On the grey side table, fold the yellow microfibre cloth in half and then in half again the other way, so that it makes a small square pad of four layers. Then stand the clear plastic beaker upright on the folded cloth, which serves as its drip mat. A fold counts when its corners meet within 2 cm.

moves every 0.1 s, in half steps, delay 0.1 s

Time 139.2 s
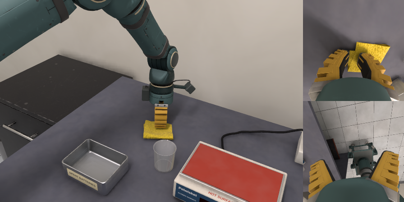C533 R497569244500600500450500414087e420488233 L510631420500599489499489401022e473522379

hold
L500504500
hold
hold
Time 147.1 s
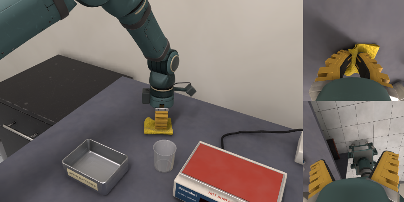C533 R497569244500600500450500414087e420488233 L510631418500600492499492400009e473521378

L500474494503500500500
L500468489506500500500
L499464482507500501500
L500464480508500500500
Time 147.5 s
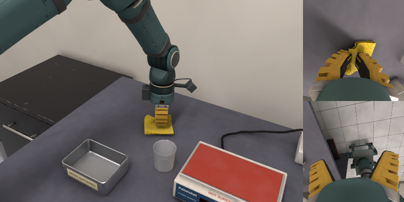C533 R497569244500600500450500414087e420488233 L510626417500600494499494400009e472515375

L500464480508500500500
L499470482506500500500
L500482489504500501500
hold
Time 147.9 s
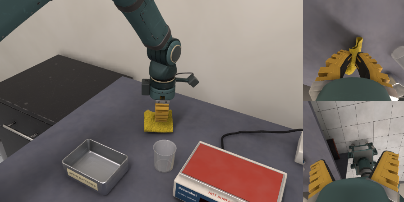C533 R497569244500600500450500414087e420488233 L510619413500600499499499400009e471509370

hold
hold
hold
hold
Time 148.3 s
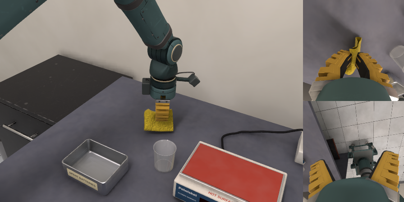C533 R497569244500600500450500414087e420488233 L510619413500600500499500400009e471509370

L500510511
L500520523
L500528531496500499500
L502530530490500499500
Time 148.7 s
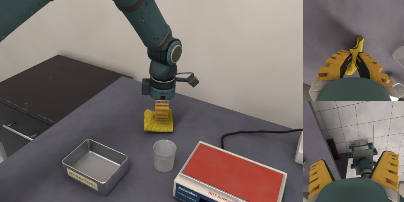C533 R497569244500600500450500414087e420488233 L510621416499600500499500400009e472513373

L500532531489500500500
L500532528490500499500
L502528524494500500500
L500522517497500500515
